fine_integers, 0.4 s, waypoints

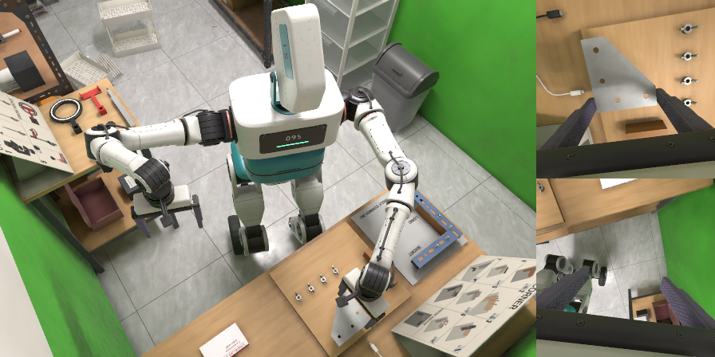R 350 -380 296, 0 0 -100, 0 -100 0, 128. L 610 86 77, 0 0 -100, -92 -39 0, 108. Base. Camera 880 -246 1312, -52 12 -84, 22 98 1
34973,-38040,29621,-31412,4,5,12800,61027,8610,7656,26195,-17336,68,10763,0,0,0

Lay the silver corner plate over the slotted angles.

34919,-38046,29554,-31412,8,2,12800,57954,14751,10897,26225,-17357,32,9761,-3,-1,0
